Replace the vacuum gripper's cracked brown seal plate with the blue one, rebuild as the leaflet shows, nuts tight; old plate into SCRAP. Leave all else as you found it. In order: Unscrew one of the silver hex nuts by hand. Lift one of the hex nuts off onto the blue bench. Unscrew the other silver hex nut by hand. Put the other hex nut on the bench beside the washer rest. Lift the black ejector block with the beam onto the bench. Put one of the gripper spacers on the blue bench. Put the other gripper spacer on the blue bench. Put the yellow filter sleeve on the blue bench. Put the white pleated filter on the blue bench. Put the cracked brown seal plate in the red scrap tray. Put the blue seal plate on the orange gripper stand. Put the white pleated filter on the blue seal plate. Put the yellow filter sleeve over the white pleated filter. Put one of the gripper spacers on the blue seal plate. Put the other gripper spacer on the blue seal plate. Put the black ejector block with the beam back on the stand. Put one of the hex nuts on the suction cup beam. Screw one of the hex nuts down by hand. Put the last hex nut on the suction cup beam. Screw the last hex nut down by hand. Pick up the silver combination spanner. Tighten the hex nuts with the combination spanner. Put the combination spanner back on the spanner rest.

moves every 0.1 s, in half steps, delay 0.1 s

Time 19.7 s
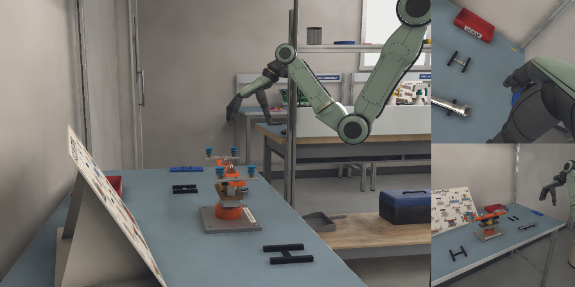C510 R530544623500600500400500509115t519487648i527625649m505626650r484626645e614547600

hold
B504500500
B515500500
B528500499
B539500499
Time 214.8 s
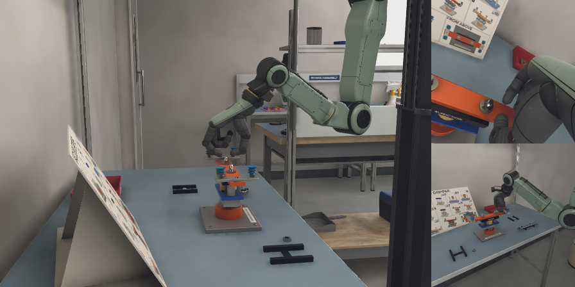C510 R506557537500600500400500510010t523536629i524577631m508552589r487548580e604536579

R516450475500496500500
R526462457501494497500
R539482436501492497500
R547496422500490500500
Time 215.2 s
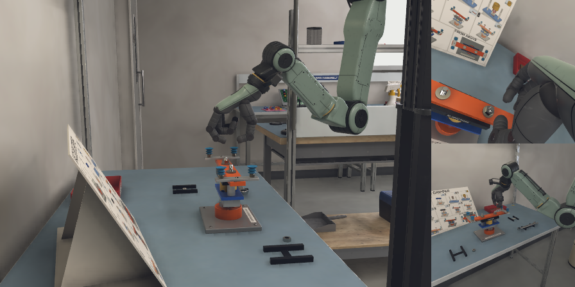C510 R510547530500600500400500506013t523533629i524580631m508552589r487548580e601536576

R552502415500488500500
R554504414499486498500
R553506412499486498500
R551508413499488498500
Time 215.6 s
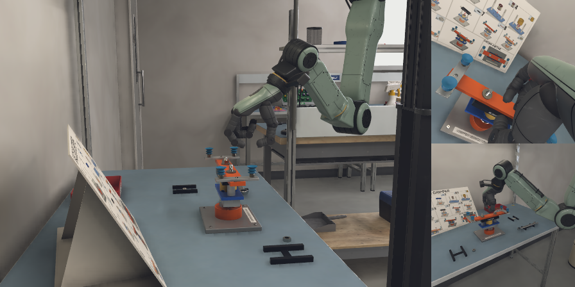C510 R522548511499600500400499497013t523533629i524580631m508552589r487548580e602535572

R553510412499488498500
R551518416499488498500
R547536425499488498500
R539556439497490499500
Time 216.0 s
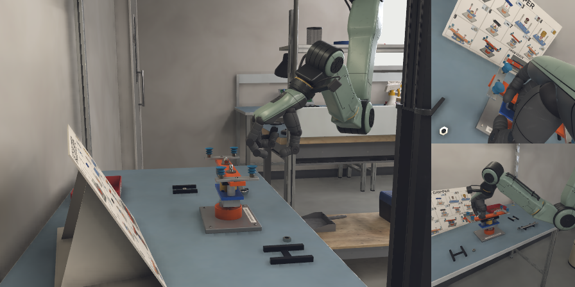C510 R534551493500600501401500488013t523533629i524580631m508552589r487548580e602534566

R526578457497494499500
R516594475497496499500
R506600490
R502598499
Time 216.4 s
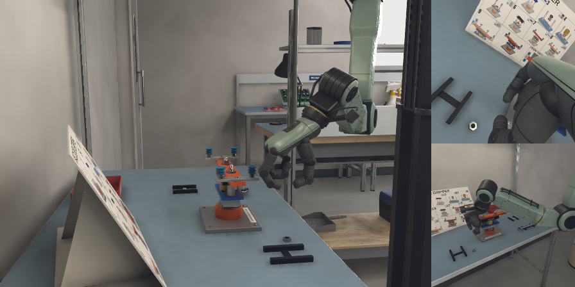C510 R539569484500600501401500484013t523533629i524580631m508552589r487548580e605535566

R499586503
R499568503
R499546503
R499526503
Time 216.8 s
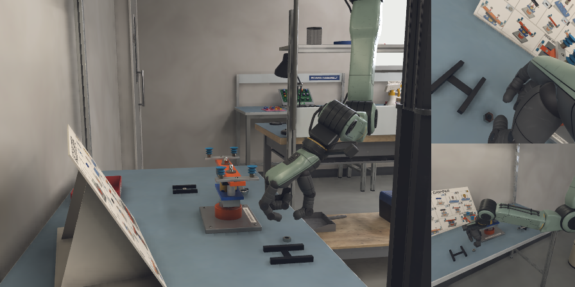C510 R539586484500600500401500484013t523533629i524580631m508552589r487548580e607535569

R499512503
hold
hold
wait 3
R500500496
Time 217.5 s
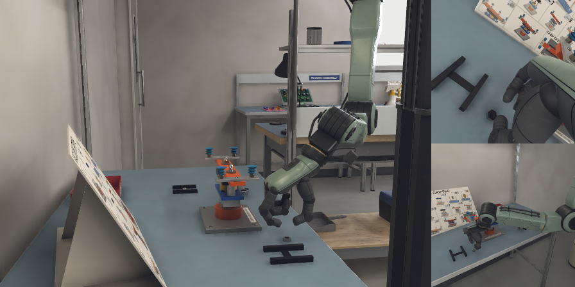C510 R539588484500600500401500484013t523533629i524580631m508552589r487548580e607536570

hold
hold
hold
R500510500
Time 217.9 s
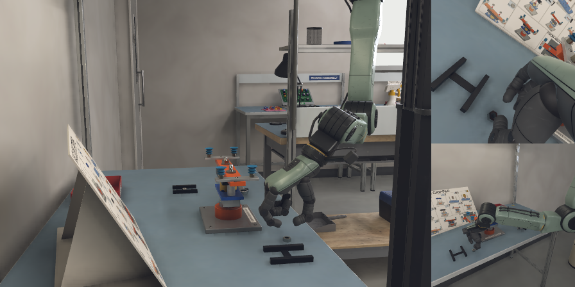C510 R539588483500600500401500484013t523533629i524580631m508552589r487548580e607535570

R498520501
R498532501
R500540500t500502500i500498500
R500534500t499505500i500495500
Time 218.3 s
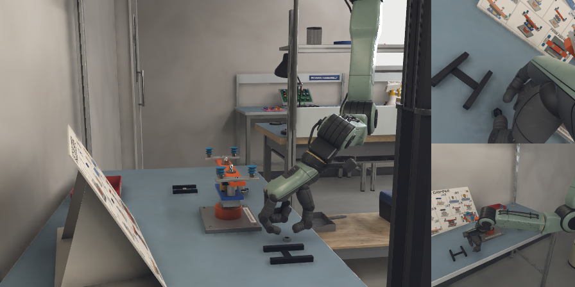C510 R539594484500600500401500484013t523533629i524580631m508552589r487548580e607535570

R500520500i500495500
R500510500t500503500i501495500
Ri500495500
Rt500501499i500495500
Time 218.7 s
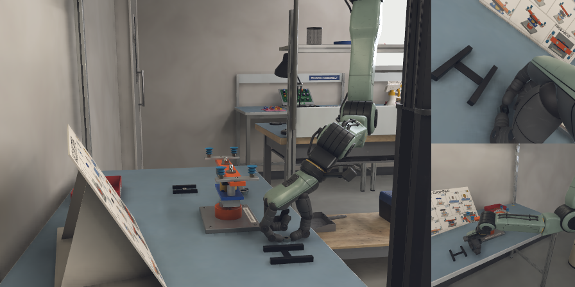C510 R539598483500600500401500484006t522538629i524574630m508552589r487548580e607535569

Rt500502499i500498500
Rt500500499i500499499
Rt501503498i501497498m500500497r500500497
R503500501t501505497i501494497m500500496r500500496
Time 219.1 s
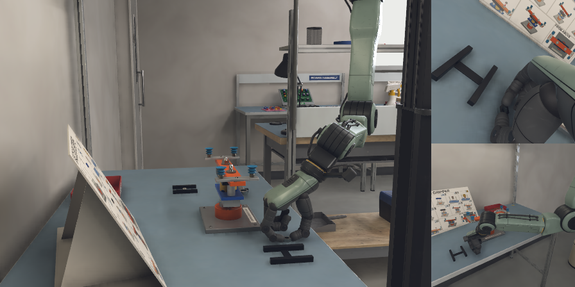C510 R539598483500600500401500484004t522538628i524571630m508552589r487548579e607535570

R501494502i501495498
R500484500t501506498i501494498m500500496r500500496
R506470499m500500496
R511456498t500506498i501493498m500500496r500500497
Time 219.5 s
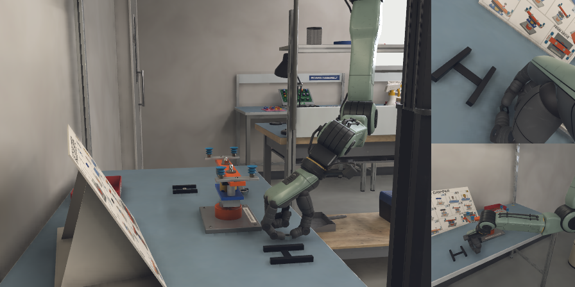C510 R539596483500600500401500484003t523539628i525570630m508552584r487548574e607535570

R511436498t500507498m500500496r500501497
R509420499
R504408500m500500496r500501497
R502402499
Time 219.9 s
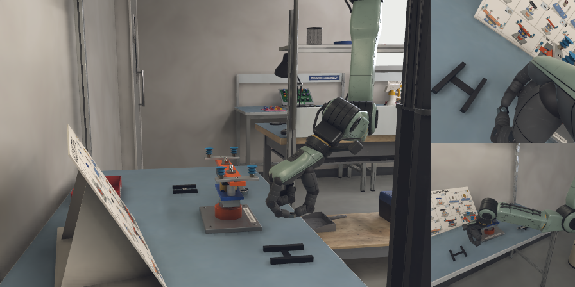C510 R541581483500600499401500484003t522539628i524570631m508552579r487549571e608536570

R499400498t501507497i501493496m500501497r500501498
R497402502
R487406510502496499500m500502499r500502499
R473416518502488499500
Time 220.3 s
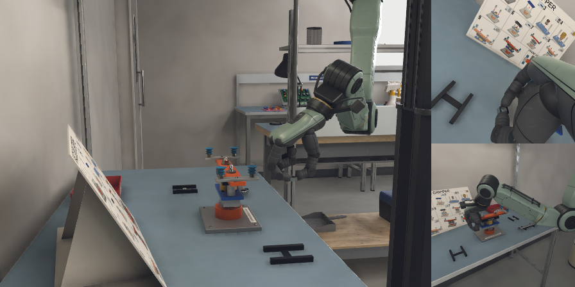C510 R541559484500600499401499483003t522539628i524570631m508553576r487550569e606535566

R456436532502480499500
R443458545502476499500
R433482552500470500500
R428498555500468500500
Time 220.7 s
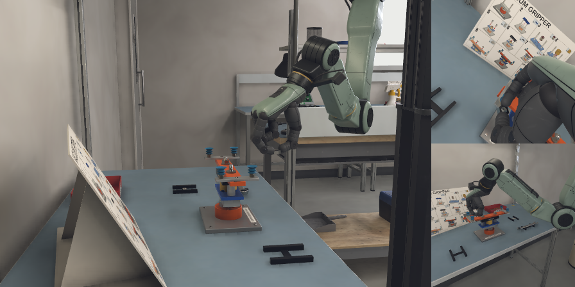C510 R531547491500600500405500468004t522539628i524570631m508554576r487552568e601534565

R425506559501466502500
R427508558499466503500
R431510553498470501500
R435514544498476501500
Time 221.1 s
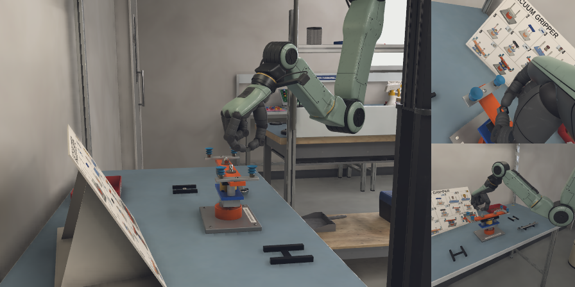C510 R515548504500600500417500444004t522539628i524570631m508554576r487552568e596534570

R449526532500484500500
R465534520500490500500
R483532510
R495524503
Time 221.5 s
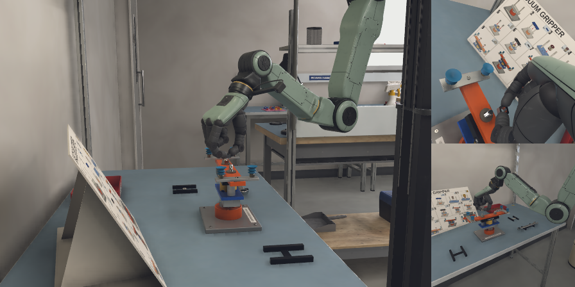C510 R504554510501600499424500435004t522539628i524570631m508554576r487552568e591533572

R502512499501500502500
hold
R500500500
hold
hold
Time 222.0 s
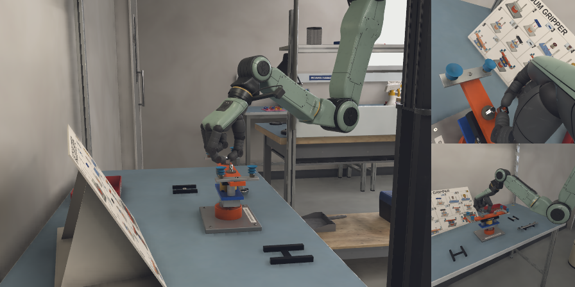C510 R504556510500600500424500435004t522539628i524570631m508554576r487552568e592534573

R505500497498504501500
R509500492498506501500
R511500491500506500500
R511502491500506500500
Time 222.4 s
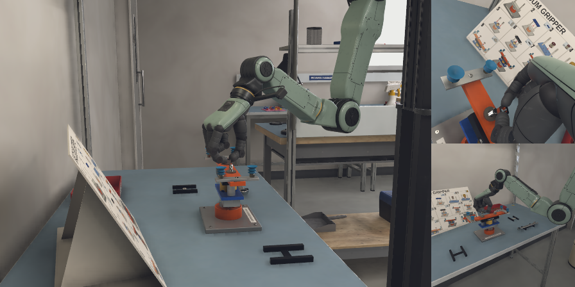C510 R506556509500600499422499437004t522539628i524570631m508554576r487552568e593534573

R506502494
R502500496500502500500
R500502500t502507498i502492496r499500499
R500508500
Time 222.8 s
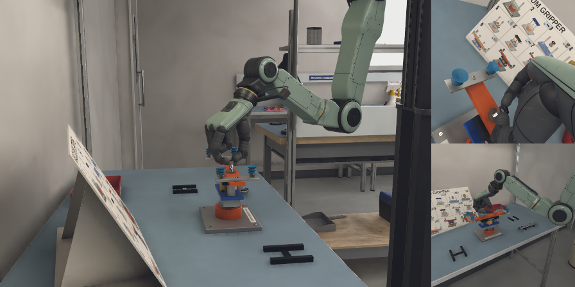C510 R507557508500600499420499439004t522539628i524570631m508554576r487552568e594534573

R500512500
R500512500
R500512500
R500510500500504500500
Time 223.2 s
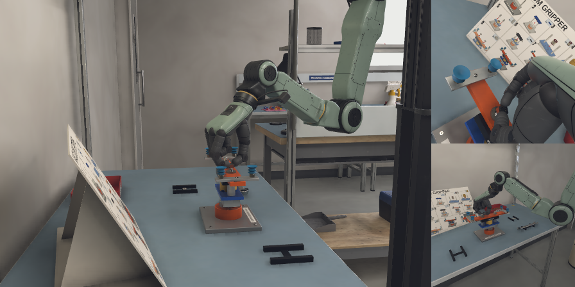C510 R507559508500600499420500439004t523539629i525570631m508554576r486552567e595534573

R501504502498522501500
R501502502500542500500
R501502502500552500500
R501502502500554500500
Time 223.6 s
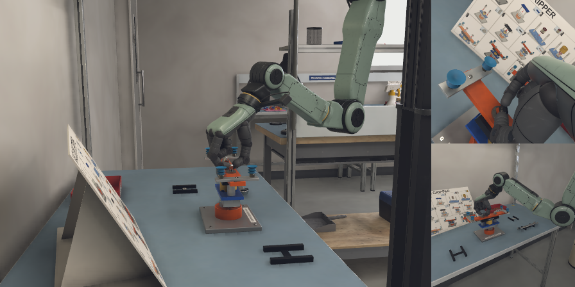C510 R507560508500600499409499458004t523539629i525569631m508554576r486552567e597535573

R501502502500554500500
R501502502502550499500t500505498i500494497
R501502502502530499500t500502499i500498499
Rt500499500i500501500
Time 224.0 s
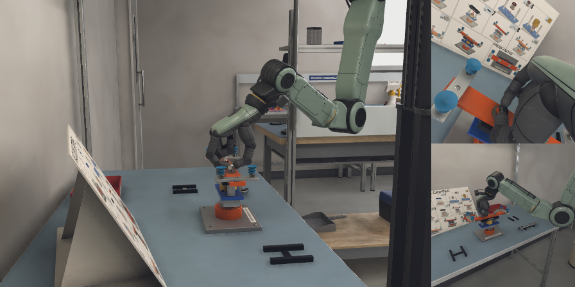C510 R507560508499600499400499494004t523539629i525570631m508554576r486552567e597534570

R501502502
R501502502500500500500t500499500i500501500
Rt500499500i500501500
Rt500497500i500503500
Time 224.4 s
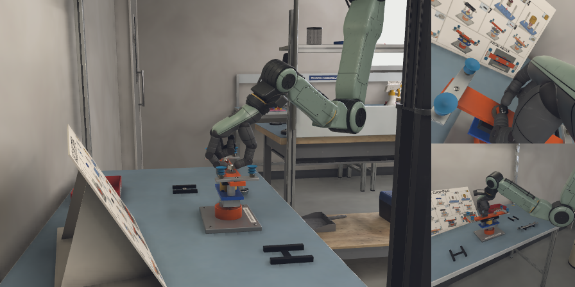C510 R507560508499600499400499496007t523537629i525571631m508554576r486552567e597534569

Rt500496500i500504500
Rt500497500m500500501r500500501
Rt500501500i499503500m500499506r500498506
R500498496t500503500i499501500m500500507r501497508
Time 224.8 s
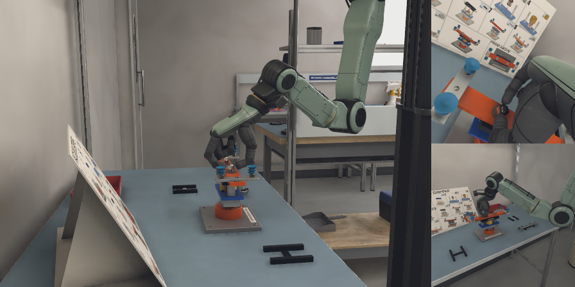C510 R507560508499600499400499496012t523533629i525575631m508554576r486551568e597534569

R501496478502500499500m500500507r501497508
R505496465m500500506r500499506
R512496481m500499505r500500504
R518498511m500499505r500500503
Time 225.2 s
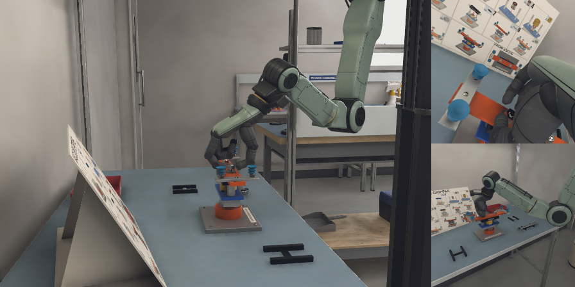C510 R508560504500600500400500496009t523536629i524576631m508554586r486548577e595533566

R514500536
R503498545r500500501
R492502546
R486502531
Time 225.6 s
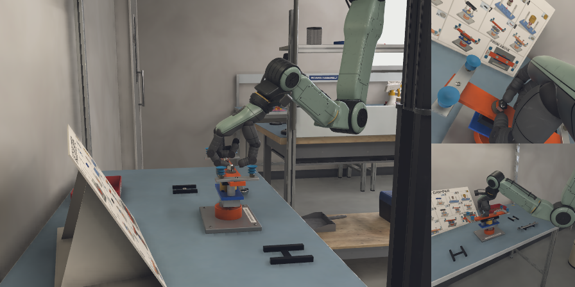C510 R509559510500600500400500496010t523537629i524578631m508553589r487548580e598534570

R487500514i500498499
Ri500500499
hold
hold
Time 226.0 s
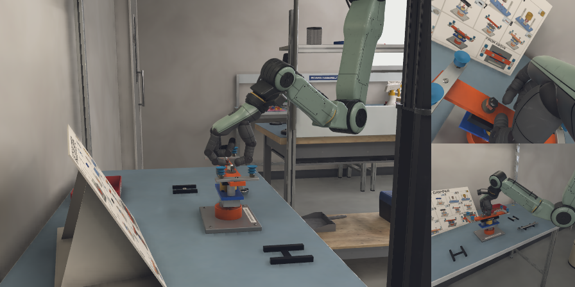C510 R508560513500600500400500496009t523537629i524576630m508553590r487548580e598535571

R489500488i500500501
R482500473
R489500458
R504500451
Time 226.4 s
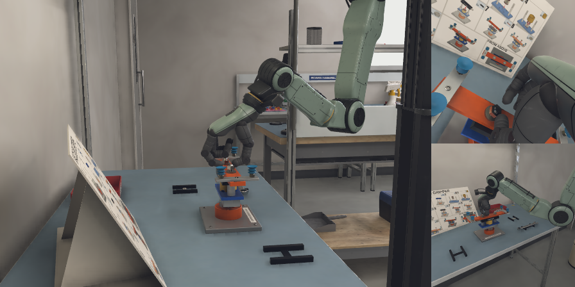C510 R506560510500600500400500496011t520535630i524576631m508553590r487548580e596534569

R516500463
R525502491t502503499
R523500524t500501499
R513498546500500500500
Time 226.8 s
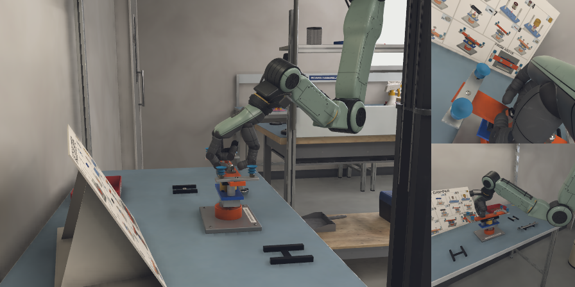C510 R509560505500600500400500496008t523537629i524576631m508553590r487548580e596533567

R496500549
R482502538i500496498
R475502505
R476500475
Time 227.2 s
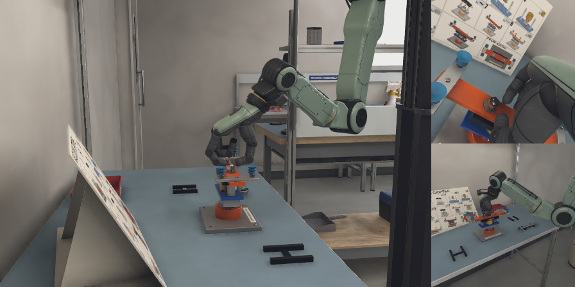C510 R507560513500600500400500496008t522537628i524576631m508553590r487548580e598535571

R489500458
R505500453t501501500
R517498465t504503499
R525502491
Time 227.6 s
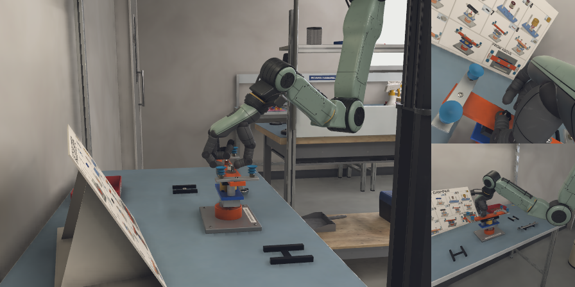C510 R507560505500600500400500496010t521536629i524576630m508553590r487548580e595533567

R522502522
R512498544
R494498550
R483502539t499500500
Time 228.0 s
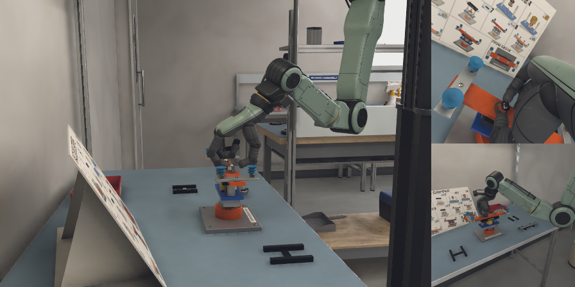C510 R510560510500600500400500496010t523537628i523579631m508553590r487548580e598534569

R476502507
R476500475
R490500455
R507500452
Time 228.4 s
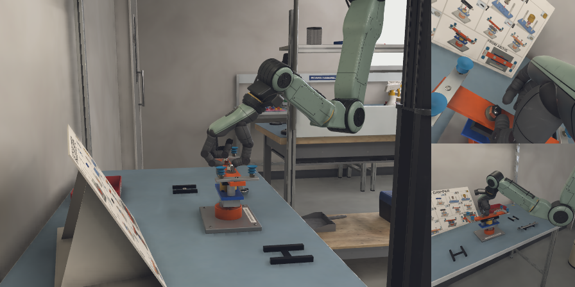C510 R505560510500600500400500496011t519534629i524576630m508553590r487548580e596534569

R518498467t505503499
R524502493
R520500523t501501500
R512498544
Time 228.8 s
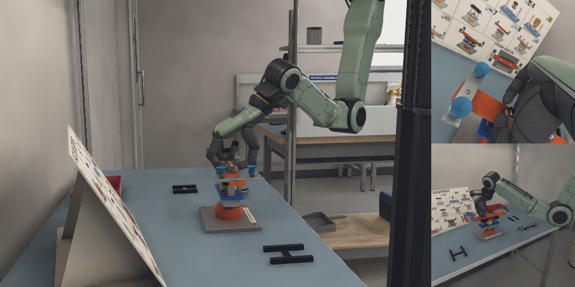C510 R509560505500600500400500496009t523537629i524576630m508553590r487548580e596533567

R496500549t499500500
R482502538
R476502507
R477500476
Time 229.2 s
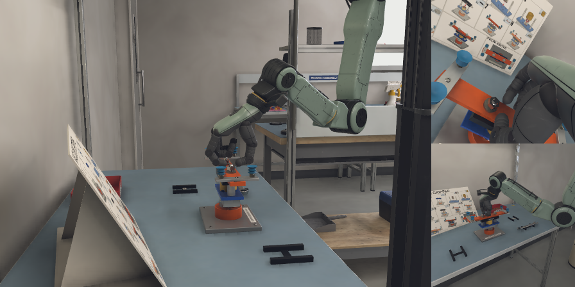C510 R507560513500600500400500496008t522537629i524576630m508553590r487548580e598535571

R490500455
R506500450
R517498465t504503499
R524502493
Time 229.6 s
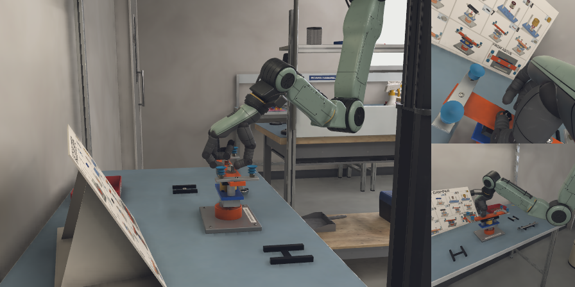C510 R507560504500600500400500496009t521536629i524576630m508553590r487548580e595533566

R521502525t501500500
R512500544
R496500549
R482500538
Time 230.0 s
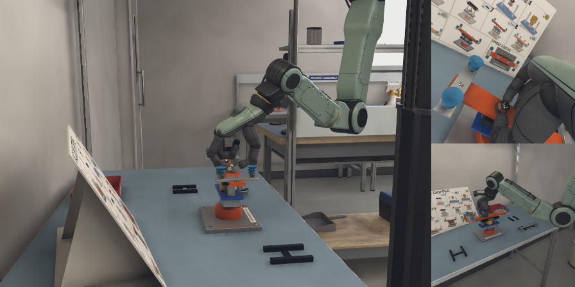C510 R510560510500600500400500496010t523537629i523579631m508553590r487548580e598534570

R476500507
R477500476
R491502457
R505500453
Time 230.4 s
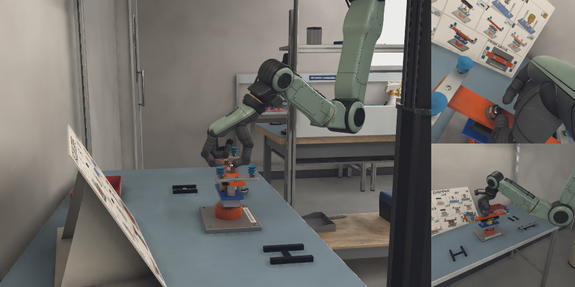C510 R506560510500600500400500496011t520534630i524576630m508553590r487548580e596534569

R515498466t503503499
R525502491
R522502522
R512498544
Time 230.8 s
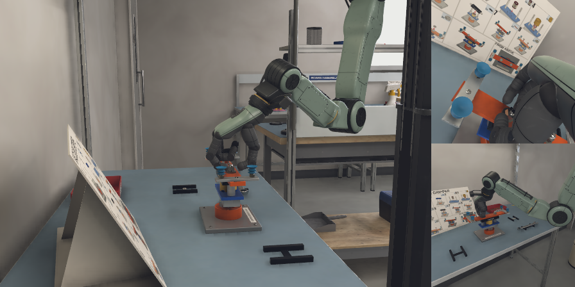C510 R510560505500600500400500496008t523537629i524576630m508553590r487548580e596533567

R496498549t500499500
R483502539
R476502507
R477500476
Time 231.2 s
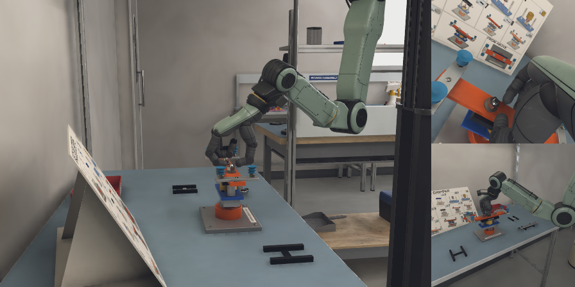C510 R508560513500600500400500496009t523536629i524576630m508553590r487548580e598535571

R488500456
R504500451t500501500
R518500467
R526502492t502502499
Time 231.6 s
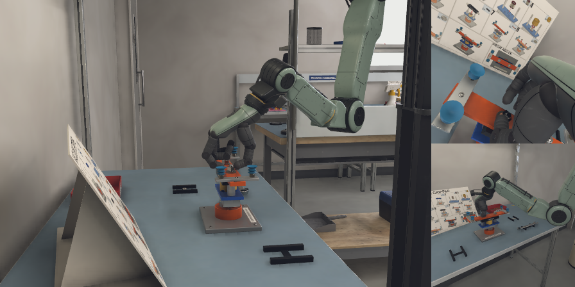C510 R507560505500600500400500496010t522536629i524576630m508553590r487548580e595533567

R520500523t501501499
R512498544
R496500549
R485502538
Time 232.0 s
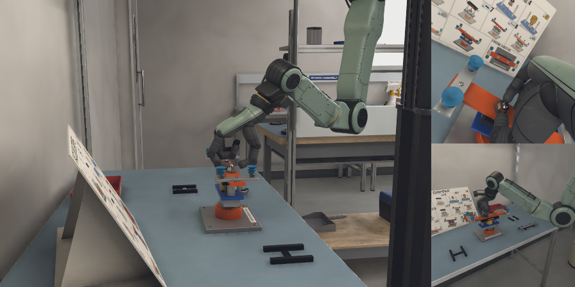C510 R510560510500600500400500496010t523537628i523579631m508553590r487548580e598534570

R487502521
hold
hold
hold
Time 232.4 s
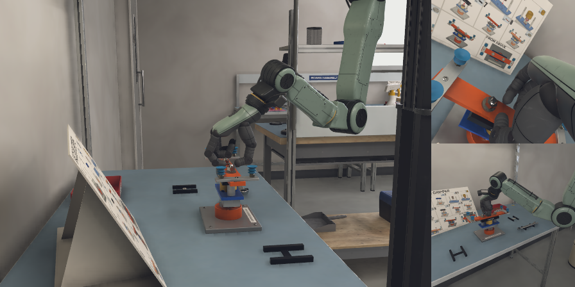C510 R508560514500600500400500496008t523537628i524576630m508553590r487548580e599535572

R489498485
R480498470
R489500458
R504500451t501501500
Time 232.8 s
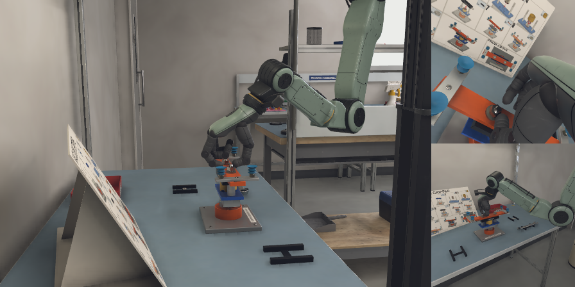C510 R506560510500600500400500496010t520535629i524576630m508553590r487548580e596534569

R516500463
R525502491
R521500525
R512498544
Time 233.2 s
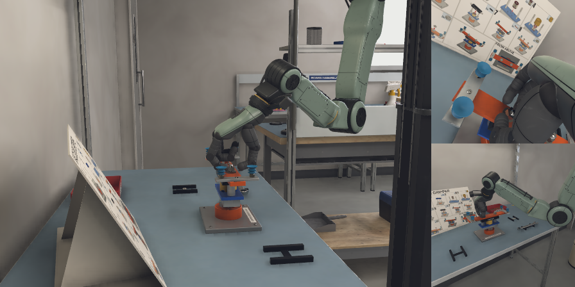C510 R510560505500600500400500496009t522537628i524576630m508553590r487548580e596534567

R496500549
R482502538
R476502507
R477500476
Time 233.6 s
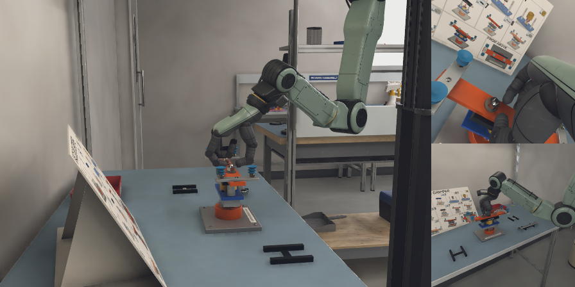C510 R507560513500600500400500496009t522537628i524576630m508553590r487548580e598535571

R491500457
R506500450
R515500466
R524502493
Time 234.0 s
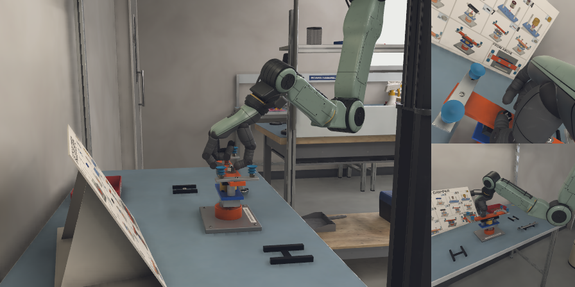C510 R507560504500600500400500496009t522536629i524576630m508553590r487548580e595533567

R523500524
R512498544
R496500549
R482502538
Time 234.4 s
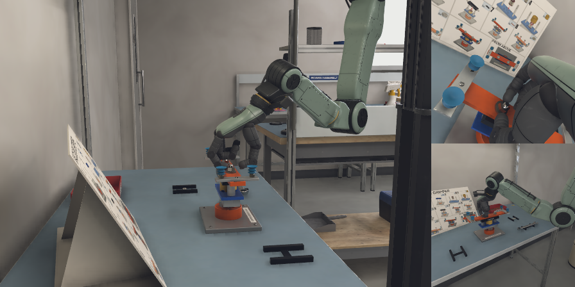C510 R510560510500600500400500496010t522537629i523579631m508553590r487548580e598534570

R476502507i500498499
R477500476
R490500455i500500501
R504500451i500500501
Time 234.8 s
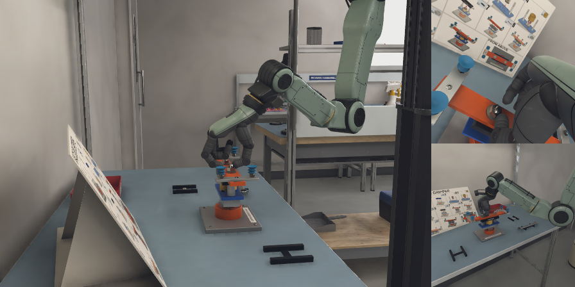C510 R506561510500600500400500496011t520534629i524576630m508553590r487548580e596534569

R516500468
R526502492
R523500524
R512498544
